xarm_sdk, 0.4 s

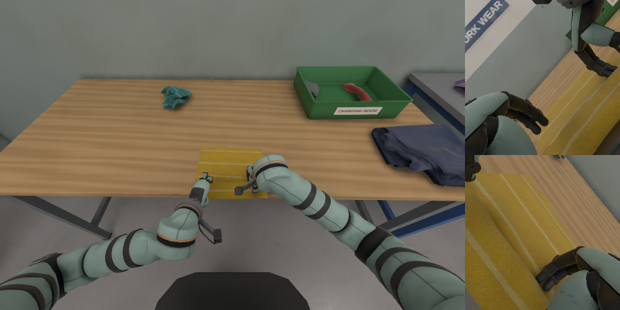R 438 -66 16, -12 -1 -99, 98 14 -12, 39, tips 13 14 105, 18 65 105, 4 65 105. L 400 76 48, 43 -6 -90, -89 13 -43, 47, tips 13 -9 104, 18 -70 105, 3 -69 105. Base. Head 0 43. Camera 151 0 541, 62 0 -78, 0 -100 0
right.set_servo_cartesian([437.9, -66.5, 15.8, -173.3, -0.1, 97.9])
right.set_gripper_position(414)
right.move_thumb(12.7, 13.5, 104.5)
right.move_index(18.0, 65.4, 104.6)
right.move_middle(3.6, 65.4, 105.1)
left.set_servo_cartesian([400.3, 76.5, 47.8, -154.6, 0.2, -98.0])
left.set_gripper_position(500)
left.move_thumb(12.7, -9.4, 104.0)
left.move_index(18.1, -69.6, 105.1)
left.move_middle(3.0, -69.3, 105.0)
base.move(0.0, 0.0, 0.0)
head.move(0.0, 43.1)

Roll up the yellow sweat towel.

right.set_servo_cartesian([438.1, -66.6, 15.6, -173.3, -0.1, 97.9])
right.set_gripper_position(416)
right.move_thumb(12.7, 12.7, 104.6)
right.move_index(18.0, 65.3, 105.7)
left.set_servo_cartesian([396.2, 76.7, 19.4, -147.6, 0.0, -98.0])
left.set_gripper_position(504)
left.move_thumb(12.8, -9.2, 104.1)
left.move_index(18.0, -69.7, 105.1)
left.move_middle(3.1, -69.4, 105.0)
base.move(-0.1, 0.0, 0.0)
